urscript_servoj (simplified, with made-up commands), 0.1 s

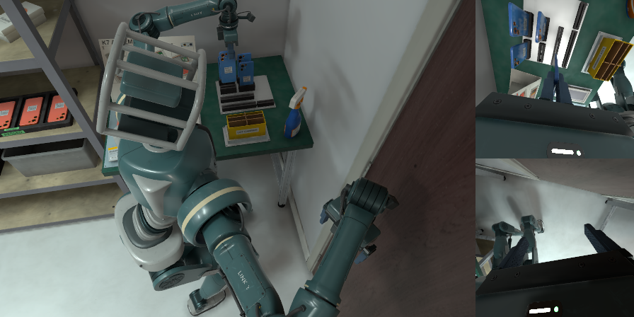R joints 38 108 -14 120 -64 104 -155, 277 -419 994, 0 0 -100, 0 -100 0, 110. L joints 122 62 -106 93 -75 102 6, 453 364 974, 0 0 -100, -41 -91 0, 7. Torso joints 260. Base. Camera -73 -538 1739, 30 50 -81, 84 -54 -3
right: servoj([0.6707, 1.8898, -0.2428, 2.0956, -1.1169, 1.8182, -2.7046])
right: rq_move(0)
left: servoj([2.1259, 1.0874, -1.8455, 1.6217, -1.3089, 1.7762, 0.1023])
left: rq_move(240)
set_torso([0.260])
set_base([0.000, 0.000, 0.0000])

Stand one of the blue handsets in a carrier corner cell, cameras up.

right: servoj([0.6722, 1.8904, -0.2434, 2.0947, -1.1160, 1.8186, -2.7056])
left: servoj([2.1548, 1.0510, -1.8177, 1.7568, -1.2394, 1.7761, 0.2812])
left: rq_move(255)
set_base([0.000, 0.000, 0.0001])
